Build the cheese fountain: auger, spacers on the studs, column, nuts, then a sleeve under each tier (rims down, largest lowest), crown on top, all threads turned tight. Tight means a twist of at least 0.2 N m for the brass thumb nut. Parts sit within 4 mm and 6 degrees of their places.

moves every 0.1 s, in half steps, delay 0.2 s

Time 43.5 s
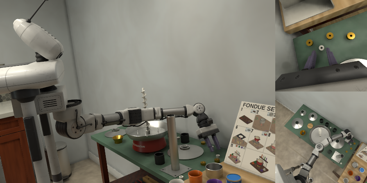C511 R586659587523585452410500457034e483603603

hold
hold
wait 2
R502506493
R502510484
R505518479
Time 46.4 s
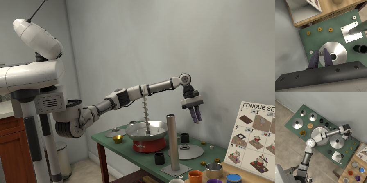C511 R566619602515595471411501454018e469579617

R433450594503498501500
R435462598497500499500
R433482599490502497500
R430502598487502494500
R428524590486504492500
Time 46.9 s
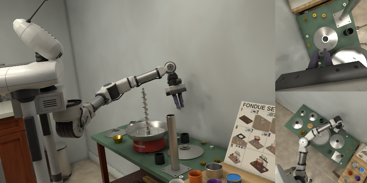C511 R548605626514596474411500454018e455571624

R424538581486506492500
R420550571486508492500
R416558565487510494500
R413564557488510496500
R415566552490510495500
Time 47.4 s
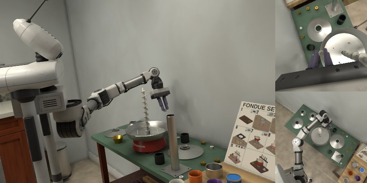C511 R528614648518591462409501458018e439579632

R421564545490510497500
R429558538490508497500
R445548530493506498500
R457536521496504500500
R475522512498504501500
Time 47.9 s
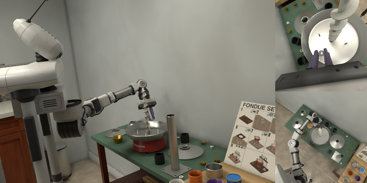C511 R508630660518586451406500466018e425591636

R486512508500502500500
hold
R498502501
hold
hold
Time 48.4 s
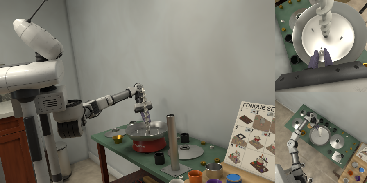C511 R503634662517585450405500468018e422594636

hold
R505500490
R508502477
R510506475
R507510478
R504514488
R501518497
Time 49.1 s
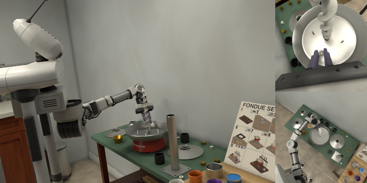C511 R504635658517585450405500468018e420595636

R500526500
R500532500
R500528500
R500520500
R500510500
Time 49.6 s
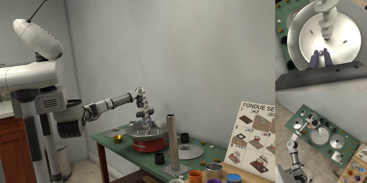C511 R504641657517585450405500468018e420598636

hold
hold
R500504500500500500514
hold
hold
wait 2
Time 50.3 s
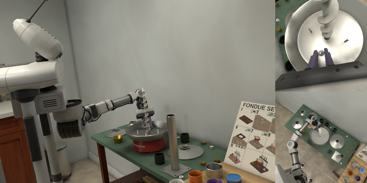C511 R504643657517585450405500468029e420600636

R500498500
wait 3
R500492504
R498482507
R497466510
R499452513500500500503
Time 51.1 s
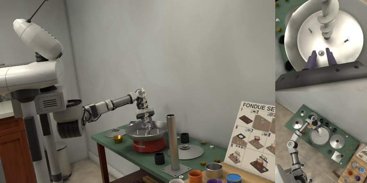C511 R504643657517585450405500468032e420599636

R509432512500496500500
R523418504503492501500
R546416491505486502500
R566426477505480502500
R581440465505476502500
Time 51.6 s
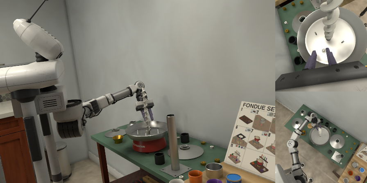C511 R506628660518585451406500465032e423591636

R586452456505472502500
R586464450505470502500e534466493
R582472447506468504500
R578480442503466503500
R577486438503464503500
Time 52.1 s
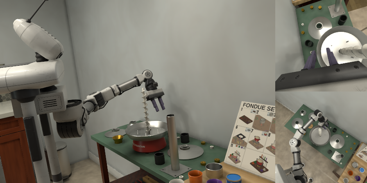C511 R527613651526588460416500445035e432581634

R568494437503460503500
R565498434503460501500
R559510437500458500500
R559520437498458501500
R556532440497458499500
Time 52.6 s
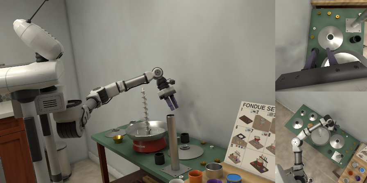C511 R546610634534590474439500421035e438576632

R556542444499460498500
R554556451499462496500
R555568459498464494500
R556580468498468494500
R557586476500472494500
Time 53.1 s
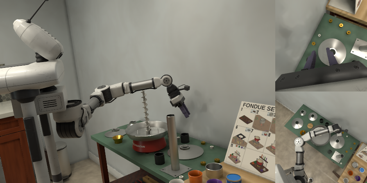C511 R561620619542590488472500404035e445574629

R556592485500474494500
R557594491499478492500
R552590497500482494500
R545582500500486494500
R533566502500490496500
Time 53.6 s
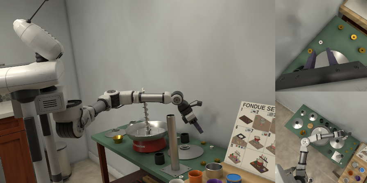C511 R576642613549587498497500400035e457583625

R523548504500492496500
R514528503
R508516503501498497500
R504508500
hold
